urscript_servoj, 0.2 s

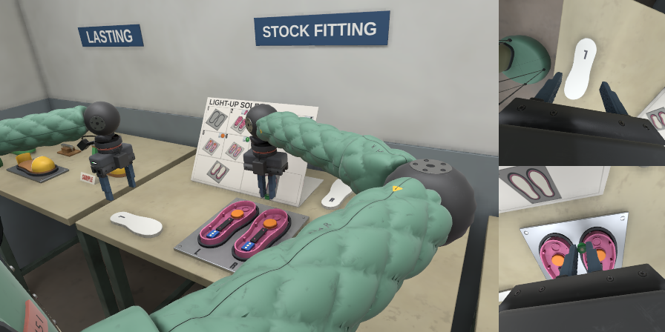R joints 88 2 -91 83 -92 89 -123, 732 273 79, 0 0 -100, 41 -91 0, 17. L joints 110 105 -107 138 88 -95 -34, 417 538 114, 0 0 -100, 92 38 0, 71. Torso joints 598. Base. Camera 191 -419 574, 52 74 -42, 79 -60 -8
servoj([1.5335, 0.0275, -1.5873, 1.4439, -1.6100, 1.5451, -2.1458]) # right
rq_move(217) # right
servoj([1.9157, 1.8349, -1.8595, 2.4040, 1.5367, -1.6642, -0.5967]) # left
rq_move(90) # left
set_torso([0.598])
set_base([0.000, 0.000, 0.0000])

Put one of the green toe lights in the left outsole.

servoj([1.5282, -0.0430, -1.5903, 1.4280, -1.6166, 1.5366, -2.1049]) # right
rq_move(226) # right
servoj([1.9159, 1.8340, -1.8593, 2.4048, 1.5371, -1.6643, -0.5953]) # left
set_base([0.000, 0.000, 0.0002])
